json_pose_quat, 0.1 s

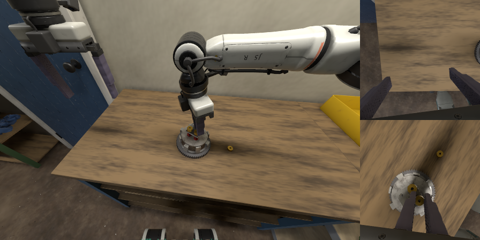R 429 -68 123, 6 -18 -98, -97 -26 -1, 18. L 463 270 252, 0 0 -100, 0 -100 0, 128. Base. Head 0 46. Camera 151 0 456, 70 0 -72, 0 -100 0
{"right": {"position": [0.429, -0.068, 0.123], "rotation": [0.057, 0.790, -0.605, 0.079], "gripper": 0.018}, "left": {"position": [0.463, 0.270, 0.252], "rotation": [0.001, 1.000, 0.000, 0.000], "gripper": 0.128}, "base": [0.000, 0.000, 0.000], "head": [-0.001, 0.799]}

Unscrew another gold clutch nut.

{"right": {"position": [0.432, -0.068, 0.123], "rotation": [0.038, 0.918, -0.384, 0.093], "gripper": 0.000}, "left": {"position": [0.463, 0.269, 0.252]}, "head": [-0.001, 0.796]}
